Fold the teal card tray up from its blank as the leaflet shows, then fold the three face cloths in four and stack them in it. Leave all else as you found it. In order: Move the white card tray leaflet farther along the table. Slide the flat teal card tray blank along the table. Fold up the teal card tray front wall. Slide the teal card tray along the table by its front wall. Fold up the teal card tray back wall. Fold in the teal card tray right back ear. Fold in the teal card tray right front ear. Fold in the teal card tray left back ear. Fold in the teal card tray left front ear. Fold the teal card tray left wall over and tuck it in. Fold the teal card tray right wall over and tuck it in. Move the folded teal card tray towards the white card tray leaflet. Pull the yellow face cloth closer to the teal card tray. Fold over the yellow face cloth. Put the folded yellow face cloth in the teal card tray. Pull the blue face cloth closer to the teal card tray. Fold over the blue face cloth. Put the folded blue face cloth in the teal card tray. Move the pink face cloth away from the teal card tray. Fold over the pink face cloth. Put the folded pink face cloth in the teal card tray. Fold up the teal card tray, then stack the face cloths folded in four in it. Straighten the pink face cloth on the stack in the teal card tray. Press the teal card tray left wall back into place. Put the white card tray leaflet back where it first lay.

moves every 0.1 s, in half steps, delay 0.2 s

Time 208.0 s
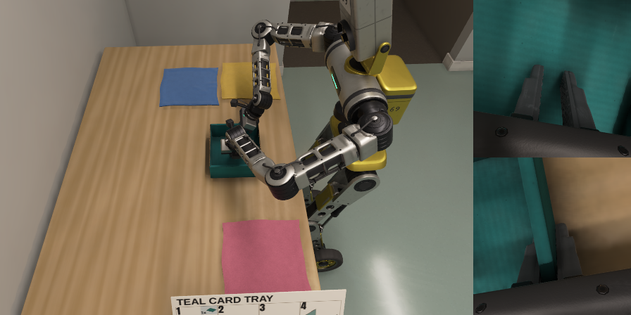C552 R501774498451587498495500600010e529698566 L501775472497593536600501506019e536704392

hold
hold
hold
R495526506499500506510
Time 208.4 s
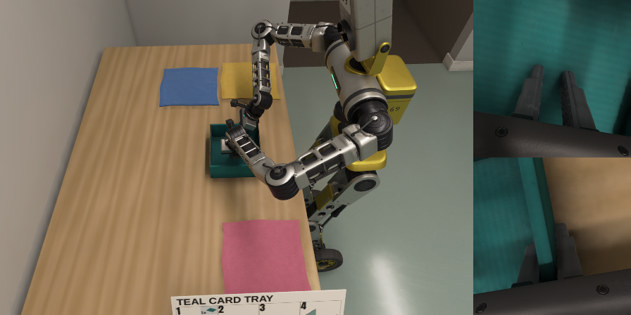C552 R501774498451587498495500600010e529698566 L501775472497593535600501506019e536704392

R494516504
R494504504
R494492504
R493484501502500501500
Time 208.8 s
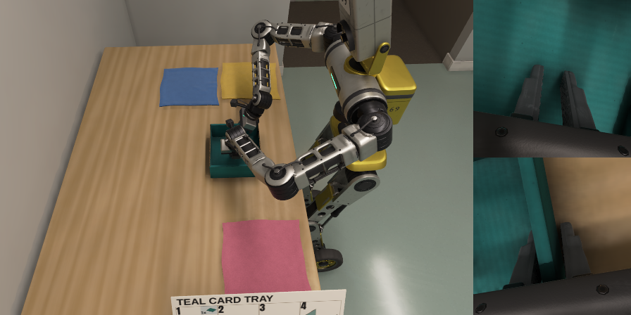C552 R501774498452587497495500600020e529698566 L501775472498593535600500506019e536704392

R493478501502500492500
R496472500501498483500
R496466500500500476500e493460501
R497468501500500471500
